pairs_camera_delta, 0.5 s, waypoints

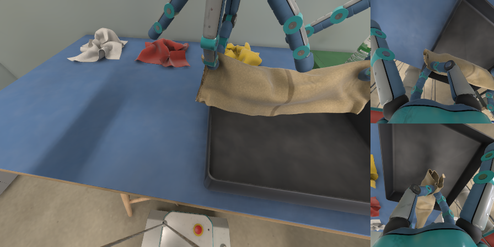R 235 -72 178, 0 62 78, -57 64 -51, 1, tips 0 -3 120, 98 0 106, 0 11 123, -98 0 107. L 42 -89 190, 0 62 79, 45 -70 55, 0, tips 0 4 120, 98 0 107, 0 -10 122, -97 0 107. Base. Head 6 52. Camera 253, 0 -62 -78

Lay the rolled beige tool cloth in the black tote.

R: position x=+70 y=+2 z=-3 rotation rx=+0.0 ry=+0.0 rz=-0.1 grip=-1 thumb thumb_x=+0 thumb_y=+11 thumb_z=-8 index index_x=+0 index_y=+0 index_z=+0 middle middle_x=+0 middle_y=-17 middle_z=-11 ring ring_x=-1 ring_y=+0 ring_z=-1 | L: position x=+70 y=+2 z=-2 rotation rx=+0.4 ry=+0.0 rz=+0.0 thumb thumb_x=+0 thumb_y=-11 thumb_z=-7 index index_x=+1 index_y=+0 index_z=-1 middle middle_x=+0 middle_y=+15 middle_z=-10 ring ring_x=+0 ring_y=+0 ring_z=-1 | base forward=+0 left=+0 turn_left=+0.0
